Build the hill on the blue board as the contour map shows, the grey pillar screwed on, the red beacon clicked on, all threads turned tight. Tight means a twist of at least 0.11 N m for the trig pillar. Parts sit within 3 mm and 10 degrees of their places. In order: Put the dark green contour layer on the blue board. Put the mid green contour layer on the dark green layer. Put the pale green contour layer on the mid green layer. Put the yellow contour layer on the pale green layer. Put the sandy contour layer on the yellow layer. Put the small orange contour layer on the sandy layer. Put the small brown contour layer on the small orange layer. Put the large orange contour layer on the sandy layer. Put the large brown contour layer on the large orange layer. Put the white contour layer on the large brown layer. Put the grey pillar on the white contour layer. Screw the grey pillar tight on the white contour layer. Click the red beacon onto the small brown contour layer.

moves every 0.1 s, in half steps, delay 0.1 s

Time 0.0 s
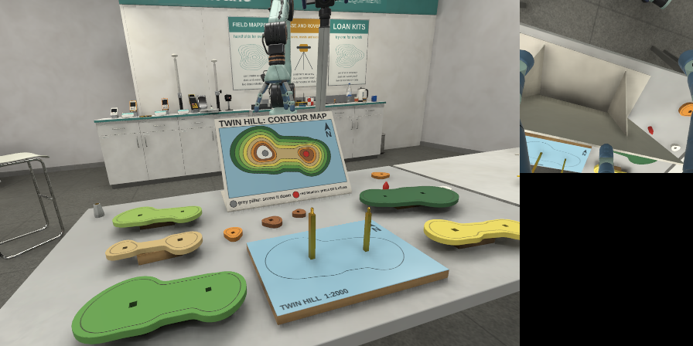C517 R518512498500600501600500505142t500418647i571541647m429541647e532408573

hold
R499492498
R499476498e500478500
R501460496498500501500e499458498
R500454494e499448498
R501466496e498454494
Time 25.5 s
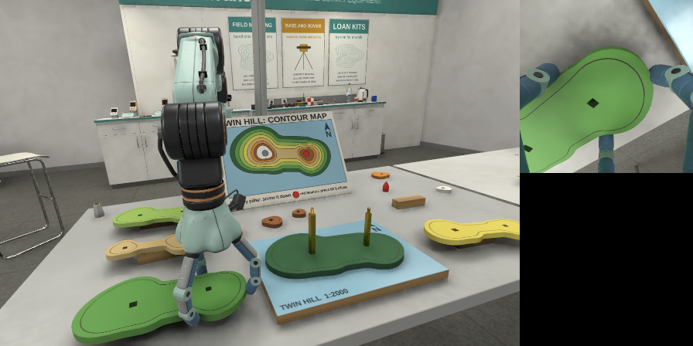C517 R479573332500600500555500417093t500443646i546525647m453527647e468474410

R502480502
R506458504t500538492m544474484
R520432509i458476485m544473484
R539414518500502502500m543472484
R561408530500504502500m543471484
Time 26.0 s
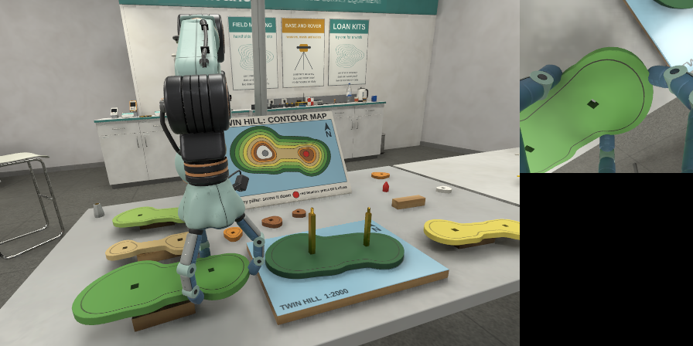C517 R483560335500600500555500416091t500445646i545525646m454528647e471462414

R578414539500504502500
R592432546500504500500
R600452552502504500500
R608474554502504500500m542470484
R612490554500504500500
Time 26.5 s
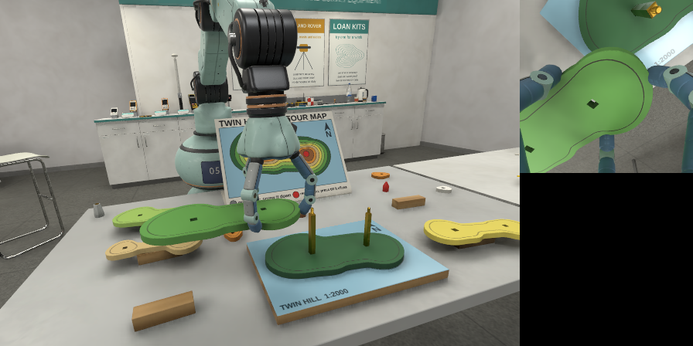C517 R508544347500600500551500414091t500445646i545525646m453527647e483447423

R608498554500504500500
R598500548
R573498535502502500500
R547498524i459476485m542469484
R522498511
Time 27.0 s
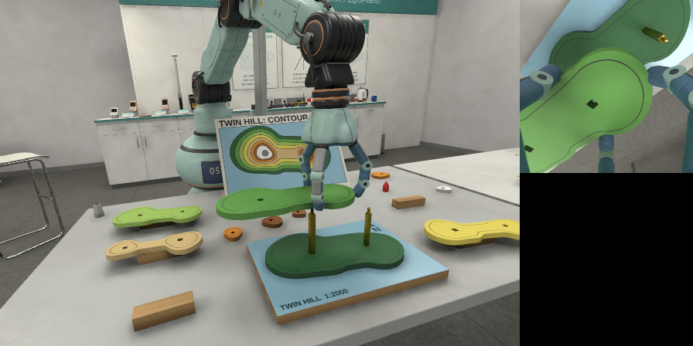C517 R531544358500600500549500413091t500444646i545525646m453527647e494445429

R506500504
R500500500
R500498500500500502500
R500498500
hold
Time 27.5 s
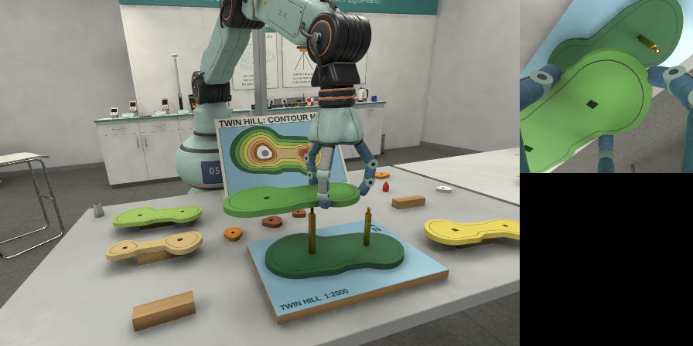C517 R532544359500600500549500413091t500444646i544525646m453527647e494446429

Ri460475485m542468483
hold
R508500500
R520498501t500536493
R530498501
R534500501
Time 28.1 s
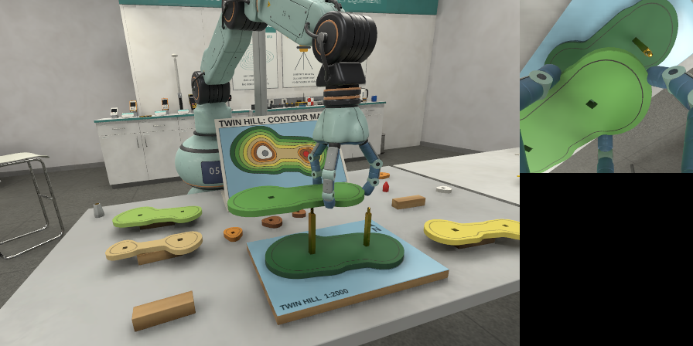C517 R536544359500600500549500413091t500444646i544524647m452526647e496448429

R536500501498502502500
R536498501t500537493i462476486
R534500501
R536500501
R536502501
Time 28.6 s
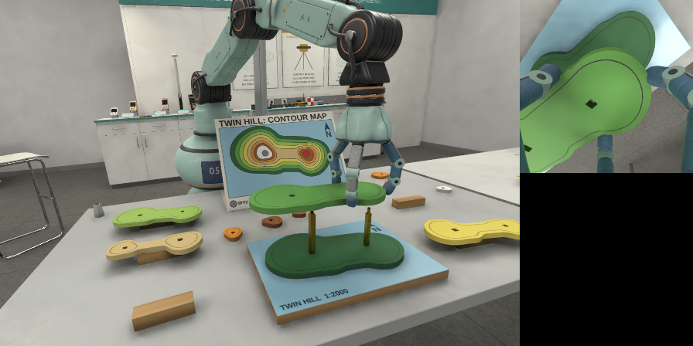C517 R546544359499600500548500412091t500444646i544524647m452526647e502454429

R534504499500502500500
R528508501
R522508501
R512512502
R504516500i463475486m541468483
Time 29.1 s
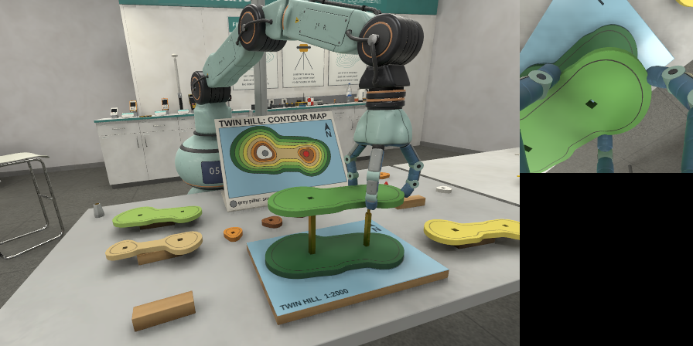C517 R553546359500600500548500412091t500444646i544524647m452526647e506460428

R500520500
R500522500
R500522500
R500522500
R498522500i464476487
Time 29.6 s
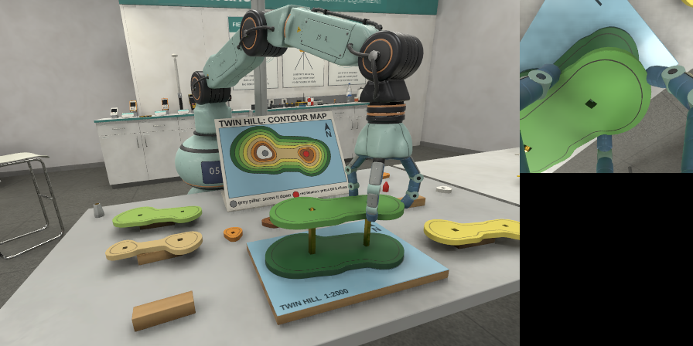C517 R553553359500600500548500412091t500443646i544523646m452525647e506464427

R498526500
R500530500
R500534500
R500534500
R500534500
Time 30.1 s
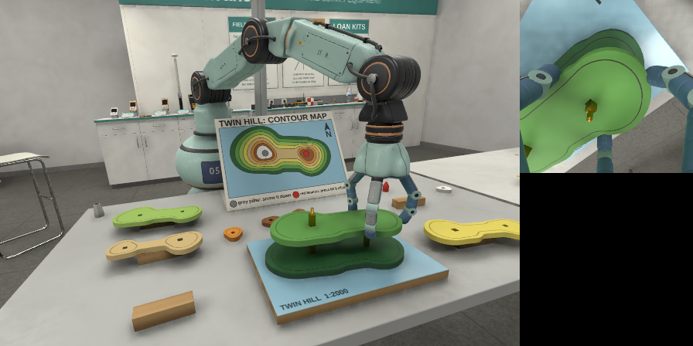C517 R553561359500600500548500412091t500443646i544523646m452525647e507469426

R500534500
R500534500i465476487
R500530500
R498528500
R500518500
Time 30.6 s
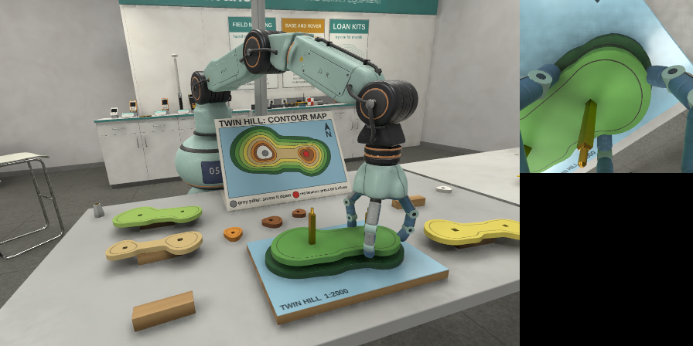C517 R553570359500600500548500412091t500443646i544523646m452525647e507475425

hold
R500500500i466476488m541468483
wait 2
Rt500519499i482487497m523483496
Rt500501500i499500500m500500501
Rt500498500i502501500m498501500
Rt500496500i503502500m497502500
Rt500491500i512507500m492505500
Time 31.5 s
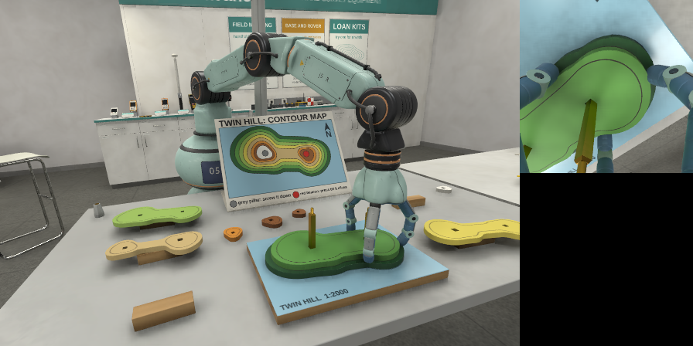C517 R553571359499600500548500412097t500440646i546525646m450527647e508475425

Rt500489500i515510500m490507500
Rt500495500m494505499
R500500500500500498500t500501500i503504499
Rt500502500i499500500
R500500500500500500500t500501500i498499500
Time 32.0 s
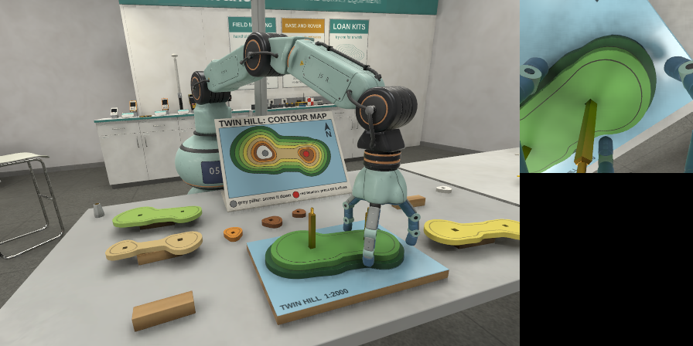C517 R553571359500600500547500412119t500433646i559534646m442533646e507475425

R498490502
R498468502
R488442504
R472416509
R449408518
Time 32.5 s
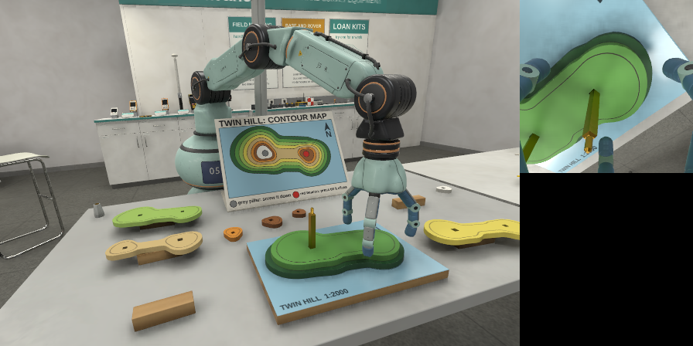C517 R551562359500600499548499412118t500433646i558533646m442533646e505463427

R425414527502502500500
R407430534502510500500
R393448536502518502500
R385462539502524502500
R382474541500530502500
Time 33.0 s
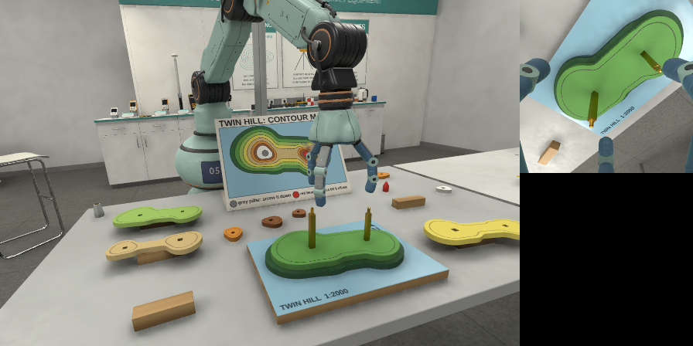C517 R528543368501600499539499408118t500433646i558533646m442533646e490434435

R380484541500534502500
R380492541502536502500
R380498543502538500500
R380502543502538500500
R382504541502538502500
